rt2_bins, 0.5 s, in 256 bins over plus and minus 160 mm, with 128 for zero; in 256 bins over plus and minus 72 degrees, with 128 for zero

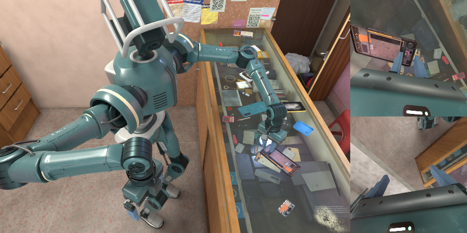R 285 -387 261, 0 0 -100, 0 100 0, 110. L 552 159 18, 12 -5 -99, -91 40 -13, 30. Base. Camera 502 -594 882, -35 60 -72, 87 49 -2

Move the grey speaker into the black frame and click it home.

0 128 128 128 128 128 128 0 127 128 124 128 128 129 221 128 128 128
